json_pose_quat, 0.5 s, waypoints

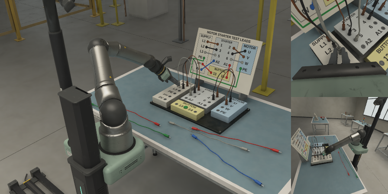R 661 175 943, 56 -43 -71, -61 -80 0, 12. Base. Camera -710 -1002 1888, 60 63 -49, 70 -71 -7
{"arm": {"position": [0.661, 0.175, 0.943], "rotation": [0.122, 0.876, -0.296, 0.362], "gripper": 0.012}, "base": [0.000, 0.000, 0.000]}

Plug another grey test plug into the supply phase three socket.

{"arm": {"position": [0.661, 0.173, 0.935], "rotation": [0.124, 0.875, -0.297, 0.363], "gripper": 0.000}}
